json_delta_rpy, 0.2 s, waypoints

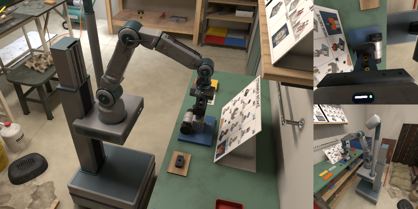R 540 19 179, 0 0 -100, -100 4 0, 16. Base. Camera 621 -967 987, -23 74 -63, 96 30 0

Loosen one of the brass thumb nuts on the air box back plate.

{"arm": {"position": {"x": 0.3, "y": 0.0, "z": 0.8}, "rotation": {"roll": 0.5, "pitch": 0.0, "yaw": 29.5}, "grip": 0.10}}
